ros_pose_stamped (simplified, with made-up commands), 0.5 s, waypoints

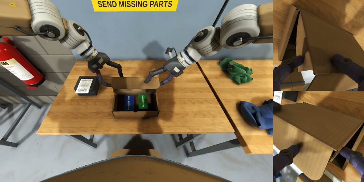R 413 -79 209, 3 59 -81, 29 -78 -56, 67, tips 0 -40 146, 0 44 147. L 437 100 196, -4 -49 -87, 47 -78 41, 47, tips 0 32 146, 0 -32 147. Base. Head 0 53. Camera 97 0 560, 60 0 -80, 0 -100 0
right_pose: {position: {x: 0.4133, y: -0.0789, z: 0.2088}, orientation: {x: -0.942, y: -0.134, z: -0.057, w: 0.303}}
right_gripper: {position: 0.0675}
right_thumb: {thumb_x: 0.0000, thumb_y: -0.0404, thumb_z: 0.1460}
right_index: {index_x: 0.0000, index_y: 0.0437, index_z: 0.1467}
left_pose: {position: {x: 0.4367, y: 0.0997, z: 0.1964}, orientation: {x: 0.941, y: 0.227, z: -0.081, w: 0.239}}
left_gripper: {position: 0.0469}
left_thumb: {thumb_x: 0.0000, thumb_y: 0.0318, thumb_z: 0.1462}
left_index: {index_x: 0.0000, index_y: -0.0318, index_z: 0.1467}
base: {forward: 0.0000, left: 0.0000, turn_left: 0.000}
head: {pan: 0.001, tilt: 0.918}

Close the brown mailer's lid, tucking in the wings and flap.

right_pose: {position: {x: 0.3769, y: -0.0779, z: 0.1763}, orientation: {x: -0.937, y: -0.235, z: -0.077, w: 0.245}}
right_gripper: {position: 0.0669}
right_thumb: {thumb_x: 0.0000, thumb_y: -0.0418, thumb_z: 0.1460}
right_index: {index_x: 0.0000, index_y: 0.0417, index_z: 0.1467}
left_pose: {position: {x: 0.4055, y: 0.0990, z: 0.1745}, orientation: {x: 0.938, y: 0.140, z: -0.086, w: 0.304}}
left_gripper: {position: 0.0319}
left_index: {index_x: 0.0000, index_y: -0.0252, index_z: 0.1457}
